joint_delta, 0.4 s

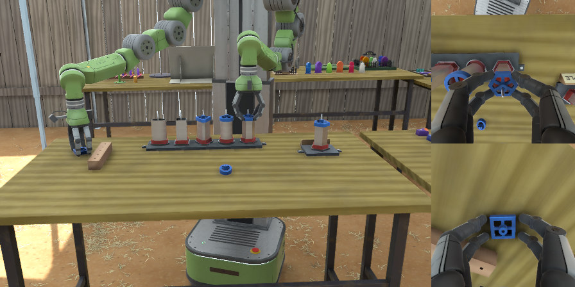R joints 22 36 27 18 150 98 -101, 604 -412 16, 0 0 -100, -66 -75 0, 55, tips 18 -36 147, 18 36 147, -18 36 147, -18 -35 146. L joints -12 -47 76 84 59 -147 -2, 362 138 110, 0 0 -100, -30 95 0, 27, tips 19 21 146, 18 -22 146, -18 -22 146, -18 23 146. Torso joints 779. Base. Camera 1782 469 478, -91 -29 -31, -30 95 -2

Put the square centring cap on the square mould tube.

R500505494499502496501484t500510500i500492500m500492500r500508500 L501500502499501499500504t500502500i500498500m500498500r500502500 B500500500
